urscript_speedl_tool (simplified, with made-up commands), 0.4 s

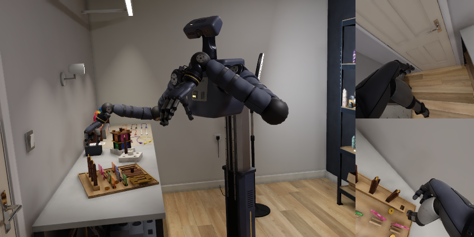R -513 418 1861, 0 100 0, -93 0 -36, 18, tips 15 24 124, 15 70 125, 6 44 74, -10 40 66, -22 39 59. L -13 189 1163, 0 100 0, 84 0 54, 96, tips 15 12 123, 21 -106 124, 4 -106 125, -13 -107 122, -28 -104 102. Base. Camera 625, -1 16 99, 100 6 0

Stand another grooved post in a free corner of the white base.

right: speedl(in_tool([0.098, 0.074, 0.038, -0.01, 0.01, -0.05]), a=5)
right: rq_move(208)
right: set_thumb([0.000, 0.000, 0.000])
right: set_index([0.000, 0.000, 0.000])
right: set_middle([0.000, 0.000, 0.000])
right: set_ring([0.000, 0.000, 0.000])
right: set_little([0.000, 0.000, 0.000])
left: speedl(in_tool([0.000, 0.000, 0.000, 0.00, 0.00, 0.00]), a=5)
left: rq_move(0)
left: set_thumb([0.000, 0.000, 0.000])
left: set_index([0.000, 0.000, 0.000])
left: set_middle([0.000, 0.000, 0.000])
left: set_ring([0.000, 0.000, 0.000])
left: set_little([0.000, 0.000, 0.000])
set_base([0.000, 0.000, 0.000])
